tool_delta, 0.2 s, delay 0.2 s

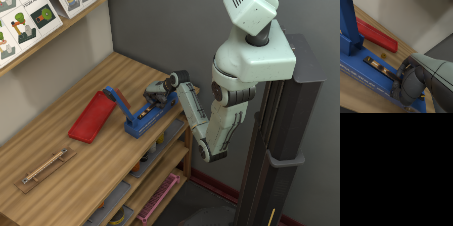R -67 1472 1447, -1 100 1, -78 -2 62, 4, tips 23 39 127, 25 74 129, 8 52 80, -13 49 71. Base. Camera 1531, 0 73 69, 100 0 0

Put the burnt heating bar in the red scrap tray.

R501500493500500500496t501510496i502490497m500501497r500501497 B500500500
